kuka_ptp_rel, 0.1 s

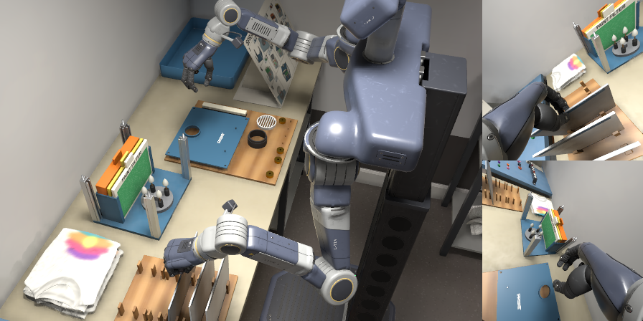R joints 46 64 -55 91 71 -86 -18, 533 -183 1083, 0 0 -100, 66 75 0, 27, tips 15 25 125, 24 67 125, 6 68 125, -10 40 66, -22 39 60. L joints 106 26 -69 120 42 -87 -14, 378 387 986, 6 0 -100, -100 -4 -6, 0, tips 15 -39 124, 23 -54 125, 6 -53 125, -10 -40 60, -21 -39 54. Torso joints 648. Base. Camera 54 992 2055, 20 -67 -72, -96 -28 0

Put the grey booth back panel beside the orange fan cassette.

R: GRIP(27.2)
L: PTP_REL {A1 -2.85, A2 0.26, A3 3.53, A4 0.46, A5 0.24, A6 -1.96, A7 0.46}
L: SET_ring({ring_x 0.1, ring_y -0.9, ring_z -1.6})
L: SET_little({little_x 0.0, little_y -0.1, little_z -1.2})
